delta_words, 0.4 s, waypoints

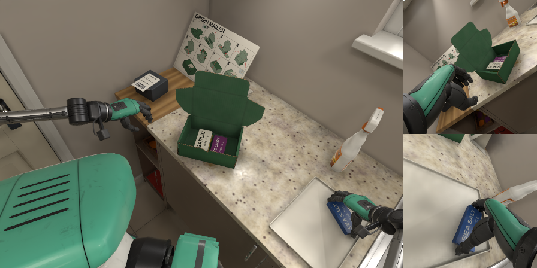R 516 780 327, 5 100 2, -24 -1 97, 96, tips 15 -17 121, 21 109 122, 4 108 124, -12 110 120, -28 104 103. L -171 630 578, 29 93 24, -74 38 -55, 37, tips 15 -21 124, 21 -73 126, 3 -72 126, -13 -73 121, -27 -76 110. Base. Camera 1708, 4 76 65, 100 -5 0

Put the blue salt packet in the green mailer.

R right 0 close 4t500514503i500493502m500497500r500497501l500500501 L right 0t500501501i500500500m500500500r500500500l500500500 B500500500
